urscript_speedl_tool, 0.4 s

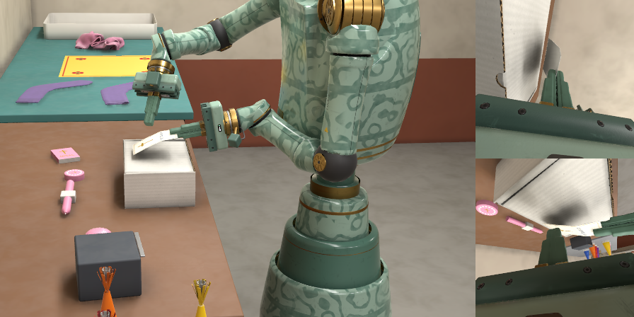R -206 515 1752, -15 77 -63, 97 0 -23, 0. L -137 528 1693, -97 17 -15, -17 -99 -2, 0. Base. Camera 667, 1 33 94, 100 -3 0

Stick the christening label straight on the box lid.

speedl(in_tool([-0.065, 0.017, 0.139, 0.00, 0.00, 0.00]), a=5) # right
rq_move(254) # right
speedl(in_tool([-0.002, -0.058, 0.005, 0.00, 0.00, 0.00]), a=5) # left
rq_move(254) # left
set_base([0.000, 0.000, 0.000])
